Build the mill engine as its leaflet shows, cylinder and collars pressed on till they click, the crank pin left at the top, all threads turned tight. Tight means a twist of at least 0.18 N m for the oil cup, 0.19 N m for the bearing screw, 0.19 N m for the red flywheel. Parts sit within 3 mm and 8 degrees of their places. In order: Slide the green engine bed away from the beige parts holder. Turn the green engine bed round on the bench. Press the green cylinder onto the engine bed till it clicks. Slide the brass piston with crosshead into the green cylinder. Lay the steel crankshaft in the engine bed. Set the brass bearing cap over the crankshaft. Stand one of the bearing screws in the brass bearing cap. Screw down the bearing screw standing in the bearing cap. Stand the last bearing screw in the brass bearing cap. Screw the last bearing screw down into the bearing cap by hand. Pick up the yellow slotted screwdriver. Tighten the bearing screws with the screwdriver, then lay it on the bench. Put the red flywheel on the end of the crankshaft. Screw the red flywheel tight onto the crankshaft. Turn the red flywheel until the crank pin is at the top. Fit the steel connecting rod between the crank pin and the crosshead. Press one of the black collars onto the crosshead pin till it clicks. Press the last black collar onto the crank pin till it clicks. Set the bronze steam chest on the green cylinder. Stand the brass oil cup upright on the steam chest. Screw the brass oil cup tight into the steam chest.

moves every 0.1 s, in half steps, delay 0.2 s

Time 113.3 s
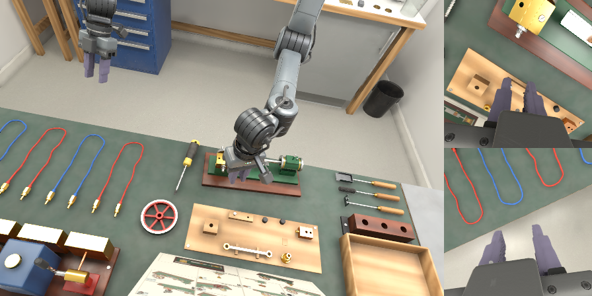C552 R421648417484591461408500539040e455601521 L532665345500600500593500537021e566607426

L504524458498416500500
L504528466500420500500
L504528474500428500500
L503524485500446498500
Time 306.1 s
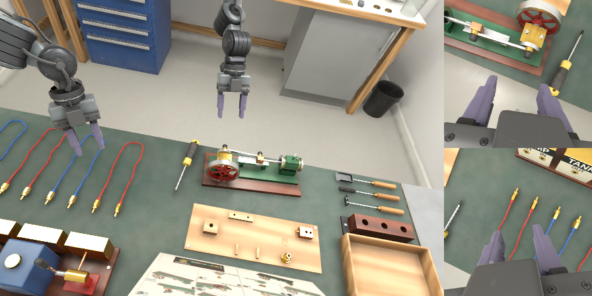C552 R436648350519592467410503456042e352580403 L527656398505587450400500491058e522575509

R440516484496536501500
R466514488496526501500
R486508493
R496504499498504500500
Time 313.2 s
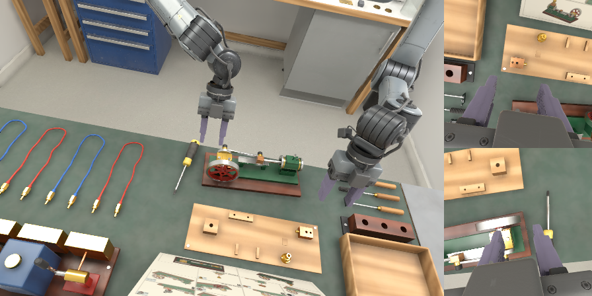C552 R512651367496591458400500510042e454573444 L589645324496597474401500516058e641612409

hold
hold
L498498500
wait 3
L501504504500498500500
L501510506
L502534508
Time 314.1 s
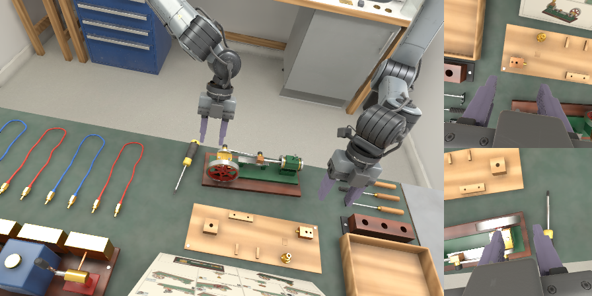C552 R512651367496591458400500510042e454573444 L588645324496597474401500516058e641612409

L500560508
L499580506500498500500
L500590500
L499592494500498500500
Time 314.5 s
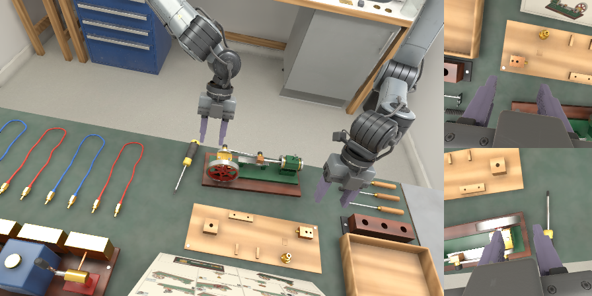C552 R512651367496591458400500510042e454573444 L589652326496597474401500515058e645613409

L498586492e516492473
L498564492
L499540494
L500520498
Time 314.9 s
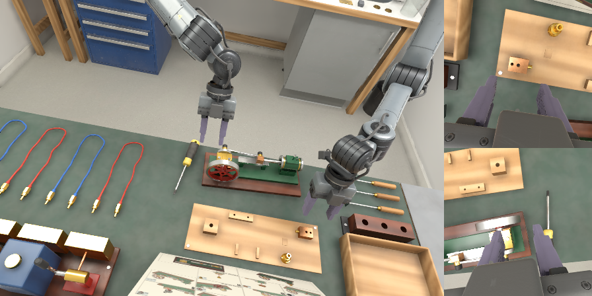C552 R512651367496591458400500510042e454573444 L588672325497597475401500514058e650612405

hold
hold
hold
L499508496
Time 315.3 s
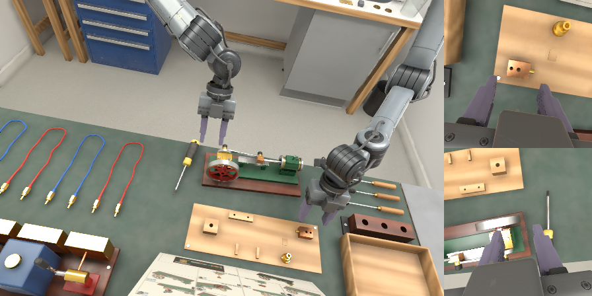C552 R512651367496591458400500510042e454573444 L588678324497597474401500514058e650611403

L499520494
L497536488
L497546486
L497544488
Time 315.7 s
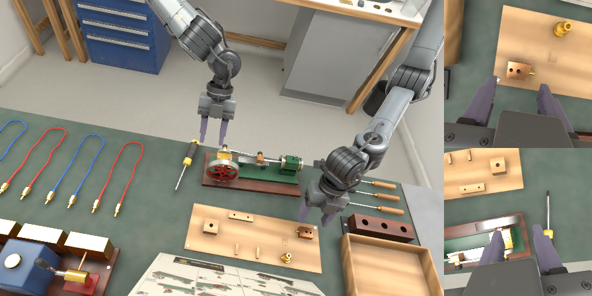C552 R512651367496591458400500510042e454573444 L588680324497597475401500514058e650611403

L498536490
L497524495
L499510496
hold
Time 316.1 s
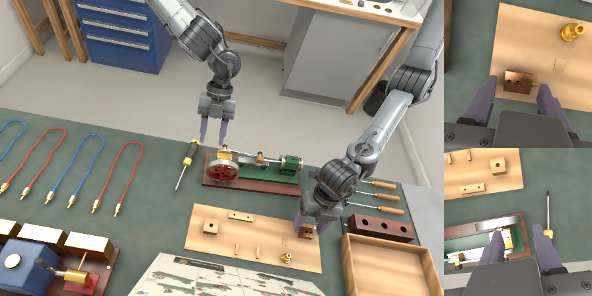C552 R512651367496591458400500510042e454573444 L588689321497597475401500514058e647609399

hold
L500502500500498500460
L500502500500498500460
L500500500500500500460
